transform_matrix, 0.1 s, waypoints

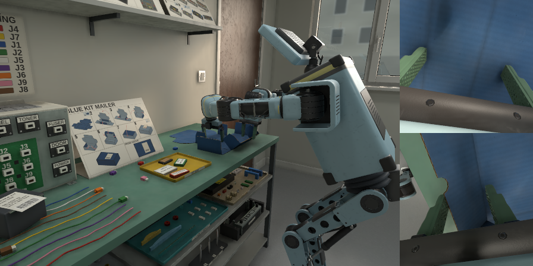R 431 -27 55, 7 0 -100, 100 -1 7, 54. L 631 14 17, 0 -22 -97, -100 0 0, 110. Base. Camera -158 1274 441, 56 -79 -26, -82 -58 0
right matrix: 0.006 0.997 0.071 0.431 1.000 -0.006 0.002 -0.027 0.002 0.071 -0.997 0.055; gripper: 0.054
left matrix: -0.004 -1.000 0.000 0.631 -0.974 0.004 -0.225 0.014 0.225 -0.001 -0.974 0.017; gripper: 0.110
base: 0.000 0.000 0.000

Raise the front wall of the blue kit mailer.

right matrix: 0.007 0.997 0.079 0.445 1.000 -0.007 0.001 -0.028 0.002 0.079 -0.997 0.062; gripper: 0.047
left matrix: 0.003 -1.000 -0.003 0.630 -0.976 -0.003 -0.219 0.015 0.219 0.004 -0.976 0.005
